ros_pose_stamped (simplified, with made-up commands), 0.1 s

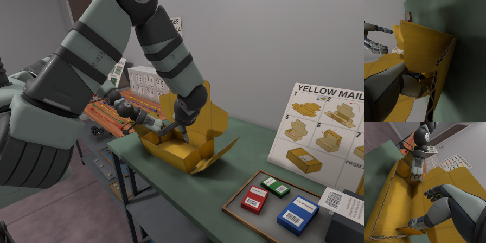R 483 -85 984, 29 14 -95, 38 89 25, 70, tips 13 0 105, 18 83 105, 4 83 105, -10 82 102. L 531 105 894, 68 7 -73, -15 99 -4, 0, tips 6 -35 103, 14 -43 104, 5 -38 52, -8 -36 47. Base. Camera 79 -575 1317, 58 70 -41, 75 -66 -6
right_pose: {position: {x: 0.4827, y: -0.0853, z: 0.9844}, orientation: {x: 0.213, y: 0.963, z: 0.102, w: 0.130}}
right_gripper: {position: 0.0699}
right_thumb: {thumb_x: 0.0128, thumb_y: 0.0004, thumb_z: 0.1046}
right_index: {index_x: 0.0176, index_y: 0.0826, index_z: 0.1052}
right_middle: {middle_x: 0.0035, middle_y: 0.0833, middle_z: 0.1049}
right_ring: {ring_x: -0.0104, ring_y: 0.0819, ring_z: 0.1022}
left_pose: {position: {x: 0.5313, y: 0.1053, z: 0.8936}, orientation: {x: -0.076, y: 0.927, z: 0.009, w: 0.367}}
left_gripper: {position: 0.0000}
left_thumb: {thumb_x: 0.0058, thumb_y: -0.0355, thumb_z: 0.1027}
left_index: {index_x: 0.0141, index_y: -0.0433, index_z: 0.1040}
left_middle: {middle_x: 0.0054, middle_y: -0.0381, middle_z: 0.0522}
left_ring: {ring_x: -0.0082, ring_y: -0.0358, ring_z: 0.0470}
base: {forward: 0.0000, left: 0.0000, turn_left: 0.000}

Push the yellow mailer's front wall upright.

right_pose: {position: {x: 0.4685, y: -0.0679, z: 0.9826}, orientation: {x: 0.293, y: 0.943, z: 0.112, w: 0.106}}
right_gripper: {position: 0.0574}
right_thumb: {thumb_x: 0.0127, thumb_y: 0.0046, thumb_z: 0.1045}
right_index: {index_x: 0.0176, index_y: 0.0750, index_z: 0.1052}
right_middle: {middle_x: 0.0035, middle_y: 0.0727, middle_z: 0.1049}
right_ring: {ring_x: -0.0104, ring_y: 0.0741, ring_z: 0.1023}
left_pose: {position: {x: 0.5308, y: 0.1057, z: 0.8784}, orientation: {x: -0.068, y: 0.931, z: 0.015, w: 0.358}}
left_gripper: {position: 0.0005}
left_thumb: {thumb_x: 0.0198, thumb_y: -0.0742, thumb_z: 0.0753}
left_index: {index_x: 0.0238, index_y: -0.0072, index_z: 0.0733}
left_middle: {middle_x: 0.0054, middle_y: -0.0378, middle_z: 0.0528}
left_ring: {ring_x: -0.0082, ring_y: -0.0359, ring_z: 0.0469}
base: {forward: 0.0000, left: -0.0001, turn_left: 0.000}
